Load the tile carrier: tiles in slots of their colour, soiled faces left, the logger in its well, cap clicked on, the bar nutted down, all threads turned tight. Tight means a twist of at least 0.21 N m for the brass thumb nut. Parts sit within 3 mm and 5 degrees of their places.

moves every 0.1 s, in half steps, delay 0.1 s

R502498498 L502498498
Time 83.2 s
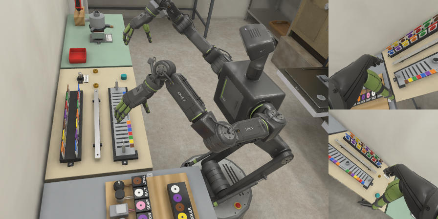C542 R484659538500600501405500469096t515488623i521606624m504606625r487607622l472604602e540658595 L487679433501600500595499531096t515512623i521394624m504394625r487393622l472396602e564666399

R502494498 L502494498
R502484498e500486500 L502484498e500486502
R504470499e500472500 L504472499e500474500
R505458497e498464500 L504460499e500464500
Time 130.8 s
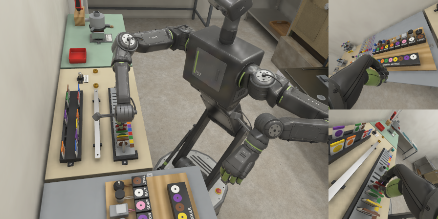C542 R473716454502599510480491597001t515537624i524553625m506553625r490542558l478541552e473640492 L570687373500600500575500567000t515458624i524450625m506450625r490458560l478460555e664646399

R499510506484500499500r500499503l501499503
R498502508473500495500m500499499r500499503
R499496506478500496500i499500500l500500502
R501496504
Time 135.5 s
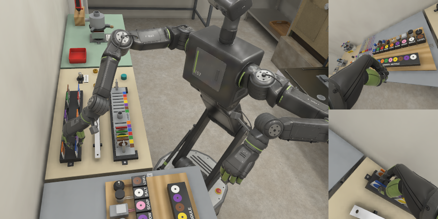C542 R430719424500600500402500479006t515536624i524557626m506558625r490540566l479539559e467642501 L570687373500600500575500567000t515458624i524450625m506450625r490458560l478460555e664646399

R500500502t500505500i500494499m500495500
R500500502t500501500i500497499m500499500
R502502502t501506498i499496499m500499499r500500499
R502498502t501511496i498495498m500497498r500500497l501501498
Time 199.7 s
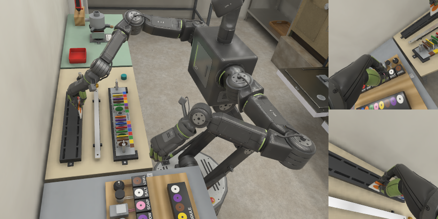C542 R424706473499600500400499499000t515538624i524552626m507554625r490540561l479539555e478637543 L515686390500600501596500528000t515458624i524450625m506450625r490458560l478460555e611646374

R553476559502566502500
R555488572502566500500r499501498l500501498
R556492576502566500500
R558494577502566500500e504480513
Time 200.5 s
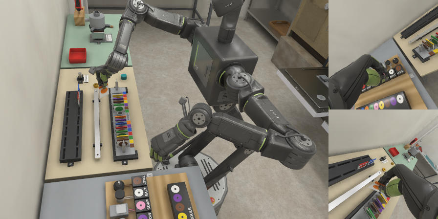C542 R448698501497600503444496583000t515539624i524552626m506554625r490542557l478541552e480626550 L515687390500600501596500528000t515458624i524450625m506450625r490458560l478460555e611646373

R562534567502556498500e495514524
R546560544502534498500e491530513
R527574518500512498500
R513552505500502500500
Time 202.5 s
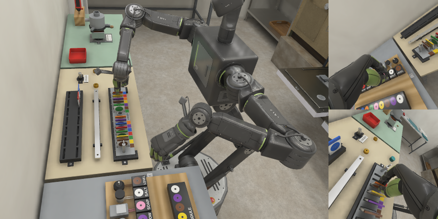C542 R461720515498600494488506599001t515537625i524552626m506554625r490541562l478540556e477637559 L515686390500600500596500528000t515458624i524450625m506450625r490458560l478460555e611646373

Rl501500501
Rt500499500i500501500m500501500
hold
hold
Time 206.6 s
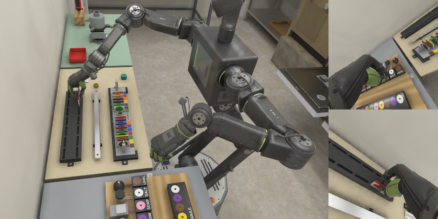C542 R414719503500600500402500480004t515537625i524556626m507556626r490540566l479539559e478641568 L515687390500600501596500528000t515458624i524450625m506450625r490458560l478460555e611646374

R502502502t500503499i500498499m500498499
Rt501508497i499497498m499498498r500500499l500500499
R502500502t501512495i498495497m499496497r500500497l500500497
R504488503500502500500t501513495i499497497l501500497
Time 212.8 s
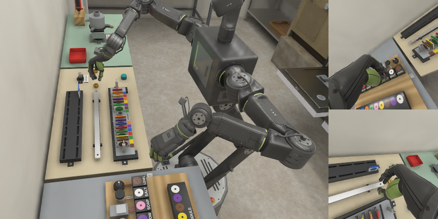C542 R432705521502596474411514543018t515530624i524563625m506563626r490540566l479539560e486632589 L515687390500600501596500528000t515458624i524450625m506450625r490458560l478460555e611646373

R420510505487440516500
R428516504487446514500
R438522506489452512500
R450536504489460512500
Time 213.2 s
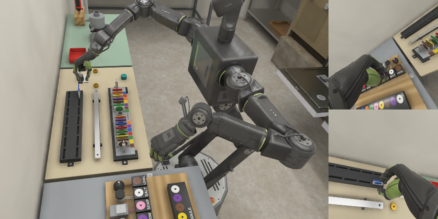C542 R416708521506594467400506500018t515530624i524563625m506563626r490540566l479539560e487638593 L515686390500600501596500528000t515458624i524450625m506450625r490458560l478460555e611646373

R471558504492470511500
R489564504495482507500
R498538502
R500512500
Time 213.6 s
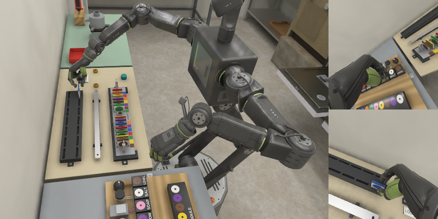C542 R410719521508593464402500480018t515530624i524563625m506563626r490540566l479539560e485648592 L515686390500600501596500528000t515458624i524450625m506450625r490458560l478460555e611646373

hold
R504500501500500500500
hold
R502498502
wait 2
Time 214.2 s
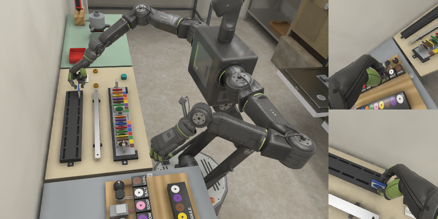C542 R410720521507593464402500480018t515530624i524563625m506563626r490540566l479539560e485649591 L515686390500600501596500528000t515458624i524450625m506450625r490458560l478460555e611646373

R502498502t500505500i500495500m500494500
hold
R500500502t500505500i500495500m500494499
Rt500505500i500495500m500494499
R502500500t500504500i500495500m500495500
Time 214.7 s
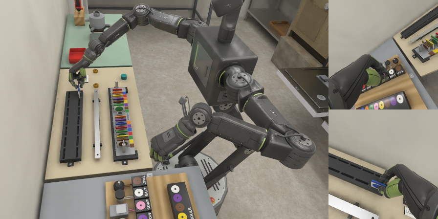C542 R410720521507593464402500480006t515536624i524558625m506557625r490540566l479539560e485649591 L515686390500600501596500528000t515458624i524450625m506450625r490458560l478460555e611646373

R502500500t500504500i500495500m500495500
R502502500t500502499i500499499m500499499
Rt500506498i499498499m500498498r500500499l500500499
R504498501t501511496i499497498m500497497r500500497l500500497
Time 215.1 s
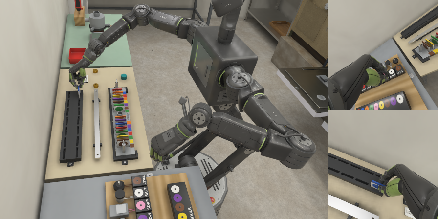C542 R410720521507593463402500480001t515537625i524554625m506554625r490540566l479539560e485649591 L515686390500600501596500528000t515458624i524450625m506450625r490458560l478460555e611646373

R504486501t501512496i499496498m499495498l501500497
R510452502500512500500i499495498r500500497
R522422504500524500500t501510497m499494498r500500497l501501497
R535426507500536500500
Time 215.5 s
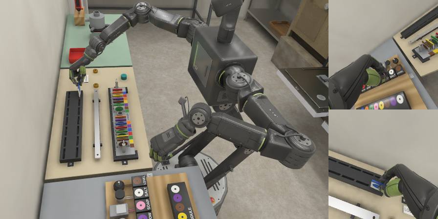C542 R411714521505593463401500486000t515539624i524554625m506554625r491540562l479539557e486646592 L514687390500600501596500528000t515458624i524450625m506450625r490458560l478460555e611646373

R544444507500546500500r500500497l500500498e518476524
R548460505500554502500r500500497l500500498e511494516
R556472505502560502500e504490503
R565482503500564500500
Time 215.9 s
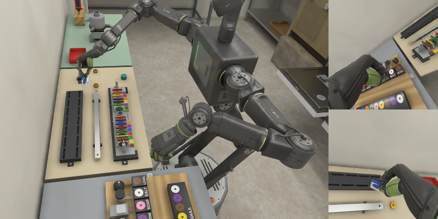C542 R420702523490593464402498522000t515539624i524554625m506553625r491540559l479540553e490640598 L515686390500600500596500528000t515458624i524450625m506450625r490458560l478460555e611646374

R571488502500566500500r499501499l500501498
R573490502502566500500
R575494505502566500500
R575496503502566500500m500495497r500501499l500501499e470484435
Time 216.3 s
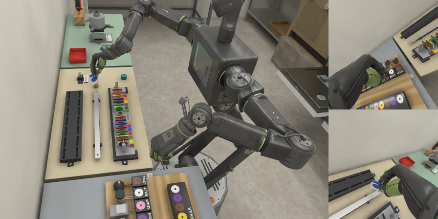C542 R435700524473593474425497566000t515539624i524554625m506553625r490541557l479541552e488637593 L515686390500600501596500528000t515458624i524450625m506450625r490458560l478460555e611647373

R575498503502566498500e471480431
R577506503500564498500e474482424
R587526505500560498500r500502499e479480420
R582548508502546498500e483488431
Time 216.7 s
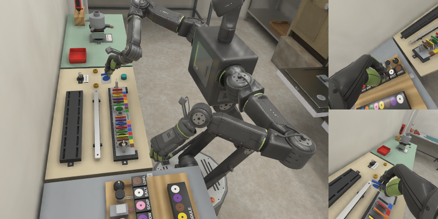C542 R451700526462592490464496593000t515539624i524554625m506553625r490542556l478541551e482634579 L515687390500600501596500528000t515458624i524450625m506450625r490458560l478460555e611646373

R559568510502524498500e485518454
R535566509
R515538507
R505512503
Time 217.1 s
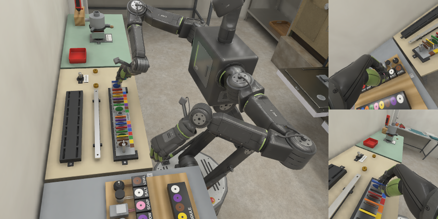C542 R461713527461592497479495598000t515539624i524554625m506553625r490543556l478541551e479636569 L515687390500600501596500528000t515458624i524450625m506450625r490458560l478460555e611646373

hold
hold
hold
hold
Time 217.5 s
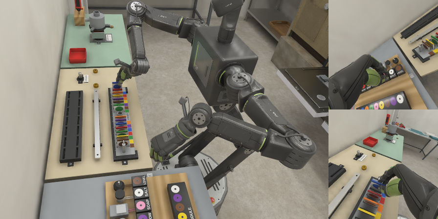C542 R462714527461592497479495598000t515539624i524554625m506553625r490543556l478541551e478637569 L515687390500600501596500528000t515458624i524450625m506450625r490458560l478460555e611646373

R499504504497498495500t501509497i499496499m500496498
R497512504495498495500t500506498i499498500m500497499
R499518504496498497500t500505499r500500501l500500501
R501522504t500503499i500498499m500498499r500499502l500500502
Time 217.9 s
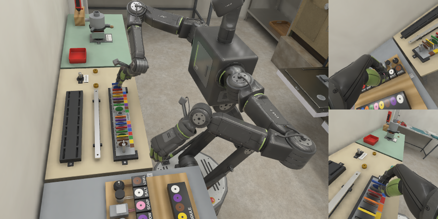C542 R461716527464593495478497598000t515539624i524555626m507554625r490543556l478541551e479637570 L515687390500600501596500528000t515458624i524450625m506450625r490458560l478460555e611646373

R502522502t500503499i500499499r500499503l501499503
R502520500t500502499r500499503l501499503
R502512502m499499499r500499503l501499503
R502502502r500499503
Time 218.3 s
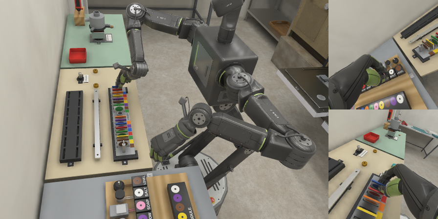C542 R461720527464593494478497597001t515538624i524555625m507553625r490542559l479540554e478640569 L515687390500600501596500528000t515458624i524450625m506450625r490458560l478460555e611646373

Rl500499502
Rt500502500m500499500r500499502
Rt500499500i500501500m500501500
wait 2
Rm500501500
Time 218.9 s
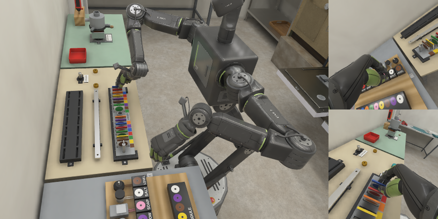C542 R461721527464593494478498597003t515537624i524555625m506555625r490540563l479539557e478641569 L515687390500600501596500528000t515458624i524450625m506450625r490458560l478460555e611646373

hold
hold
Rm500501500
hold
hold
Rm500501500
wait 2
R502464502t500494500i500509500m500506500r500500502l500500502
R502428502i500511500
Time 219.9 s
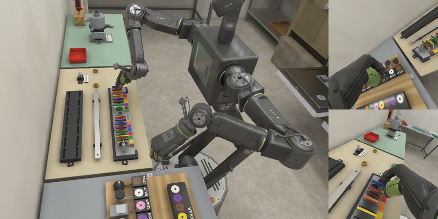C542 R461721527464593494478497597004t515537624i524555625m506557625r490540563l479539557e478641569 L515687390500600501596500528000t515458624i524450625m506450625r490458560l478460555e611646373

R502420502i500507500r500500502
R502434502r500500502l500500502
R500464502i500499500
R500492502
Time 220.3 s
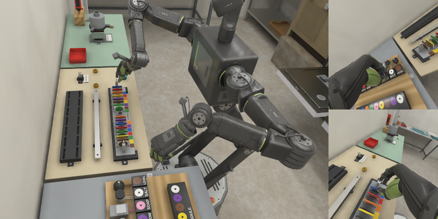C542 R462706527464593494478498598017t515531624i524564625m506563625r490540565l478539559e480632573 L515686390500600501596500528000t515458624i524450625m506450625r490458560l478460555e611646373

hold
hold
hold
hold
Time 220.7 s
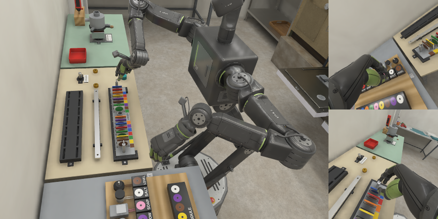C542 R461705527464593494478497598017t515531624i524564625m506563625r490540566l478539560e480632573 L515687390500600501596500528000t515458624i524450625m506450625r490458560l478460555e611646373

hold
hold
hold
hold
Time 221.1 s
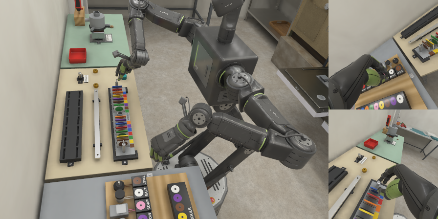C542 R461705527464593494478497597017t515531624i524564625m506563625r490540566l478539560e480632573 L515687390500600501596500528000t515458624i524450625m506450625r490458560l478460555e611646373

hold
hold
hold
hold
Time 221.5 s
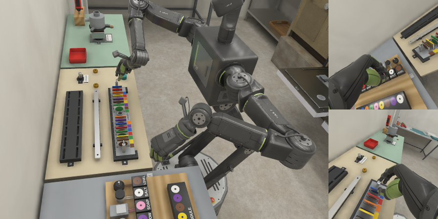C542 R461705527464593494478497598017t515531624i524564625m506563625r490540566l478539560e480632573 L515687390500600501596500528000t515458624i524450625m506450625r490458560l478460555e611646373

hold
R502500468505476495500t500487500i500512500m500513500
R505500432510450492500t500478500i500521500m500522500
R508498416512440492500t500481500e494482440
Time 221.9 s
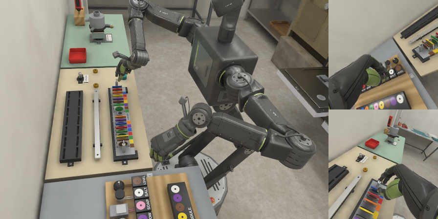C542 R462705525466594493471496596023t515528624i524566625m506566625r490540566l478539560e480632571 L515686390500600500596500528000t515458624i524450625m506450625r490458560l478460555e611646373

R509498414512438492500
R506498416512440490500
R506500416512440490500
R506500416512440492500
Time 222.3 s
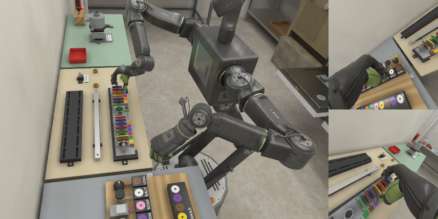C542 R464705505477597490431491572060t515509624i524584625m506585625r490540566l478539560e479628558 L515687390500600501596500528000t515458624i524450625m506450625r490458560l478460555e611646373

R506498416512438492500
R506498416512438490500
R506498416512440490500
R506500416512440492500
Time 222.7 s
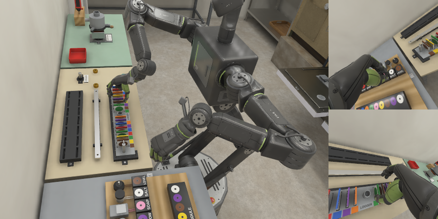C542 R465706486489599492406492532061t515509624i524584625m506585625r490540566l478539560e479627549 L515687390500600501596500528000t515458624i524450625m506450625r490458560l478460555e611646373

R507506422510442492500
R507524446510450492500
R504538470507460493500
R500530490503478496500
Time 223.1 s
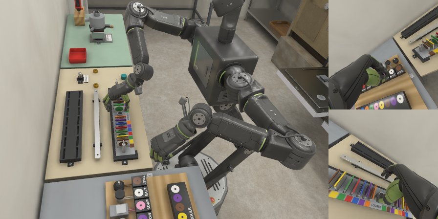C542 R467708469498600499401498489061t515509624i524584625m506585625r490540566l478539560e480628542 L515687390500600501596500528000t515458624i524450625m506450625r490458560l478460555e611646373

R500514502
R501504504
R504502503
hold
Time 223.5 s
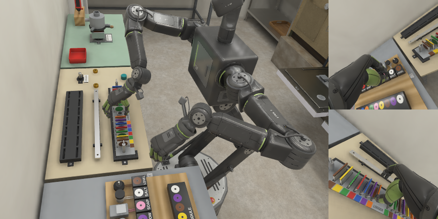C542 R467713468500600500402500479061t515509624i524584625m506585625r490540566l478539560e479631542 L515686390500600501596500528000t515458624i524450625m506450625r490458560l478460555e611646373

hold
hold
hold
R499506506
R496512507e495520505
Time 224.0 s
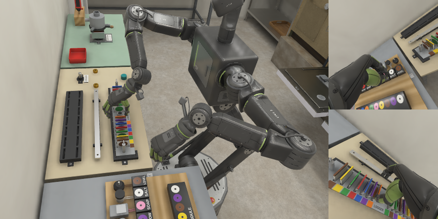C542 R467713468500600500402500480061t515509624i524584625m506585625r490540566l478539560e479631541 L515687390500600501596500528000t515458624i524450625m506450625r490458560l478460555e611646373

R497514505e495524503
R499512504e496522501
R502508502e496518501
R502502502500498502500
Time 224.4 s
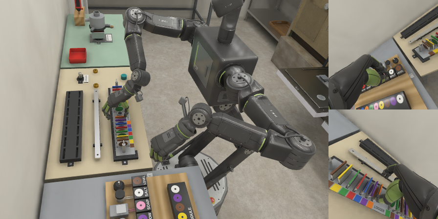C542 R466717468500600500402500480061t515509624i524584625m506585625r490540566l478539560e478635542 L515687390500600501596500528000t515458624i524450625m506450625r490458560l478460555e611646373

R501502504
R501502504500500500500
R501500504
R501500504
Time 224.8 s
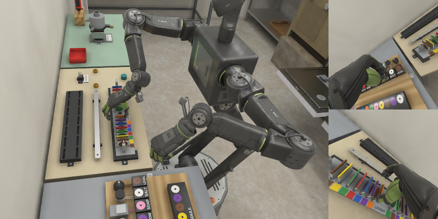C542 R466718468499600500402499479061t515509624i524584625m506585625r490540566l478539560e478637543 L515687390500600501596500528000t515458624i524450625m506450625r490458560l478460555e611646373

R501500504
R501500504
hold
R502496502
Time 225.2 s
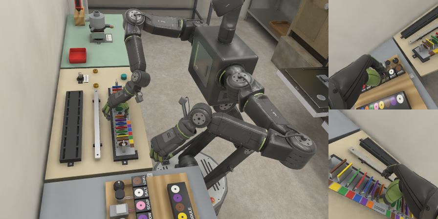C542 R466718469499600500402499479061t515509624i524584625m506585625r490540566l478539560e478637543 L515687390500600501596500528000t515458624i524450625m506450625r490458560l478460555e611646373

hold
R502494500
hold
R502494502
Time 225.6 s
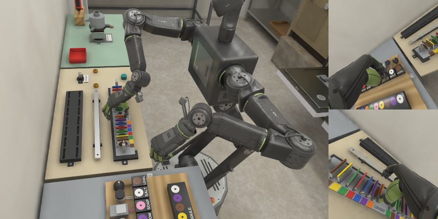C542 R466718469499600500402499479061t515509624i524584625m506585625r490540566l478539560e478637543 L515687390500600501596500528000t515458624i524450625m506450625r490458560l478460555e611646373

R502490502
R502486502
R502484502
R502482502
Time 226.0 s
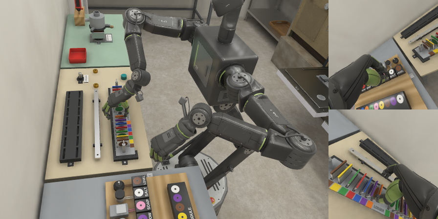C542 R466716469499600500402499479061t515509624i524584625m506585625r490540566l478539560e478636543 L515687390500600501596500528000t515458624i524450625m506450625r490458560l478460555e611646373

R500484502
R500490502
hold
R502498502
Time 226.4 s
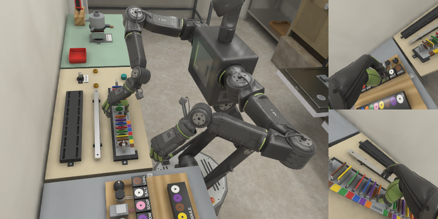C542 R466713468499600500402499479061t515509624i524584625m506585625r490540566l478539560e478634544 L515687390500600501596500528000t515458624i524450625m506450625r490458560l478460555e611646373

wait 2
R504472489
R508448469
R517458436
R523484407
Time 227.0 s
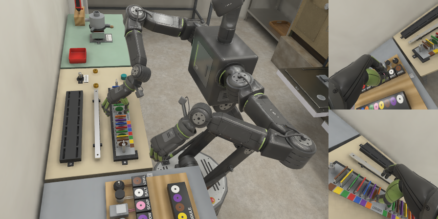C542 R467708465499600500402499479061t515509624i524584625m506585625r490540566l478539560e479631542 L515686390500600501596500528000t515458624i524450625m506450625r490458560l478460555e611646373

R523498392e523530403
R522504398e521560414
R517522432e514576442
R509538467e506576469
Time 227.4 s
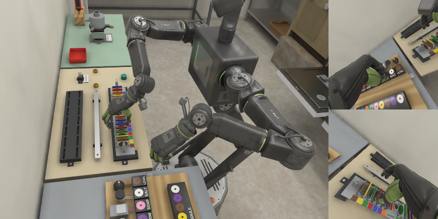C542 R472707443500600501402500479061t515509624i524584625m506585625r490540566l478539560e484638522 L515687390500600501596500528000t515458624i524450625m506450625r490458560l478460555e611646373

R504530491e503554486 Le502500500
R500514500e501528496
R502508502e500522498
R502498502e500516500 Le502498500
